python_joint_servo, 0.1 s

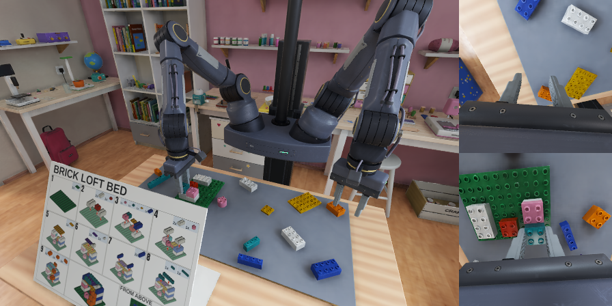R joints 14 45 16 97 -45 48 -59, 494 -222 62, 0 0 -100, 100 -1 0, 30. L joints 0 31 -10 100 -20 47 -16, 468 279 129, 0 0 -100, -36 -93 0, 45. Torso joints 542. Base. Camera 994 162 557, -79 -33 -51, -39 92 0
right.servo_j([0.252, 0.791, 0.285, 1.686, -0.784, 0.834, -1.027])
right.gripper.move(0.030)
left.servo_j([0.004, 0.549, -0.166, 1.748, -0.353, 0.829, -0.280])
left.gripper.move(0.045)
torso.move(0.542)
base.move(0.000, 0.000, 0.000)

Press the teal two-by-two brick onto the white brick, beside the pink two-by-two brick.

right.servo_j([0.248, 0.799, 0.280, 1.690, -0.790, 0.824, -1.018])
right.gripper.move(0.000)
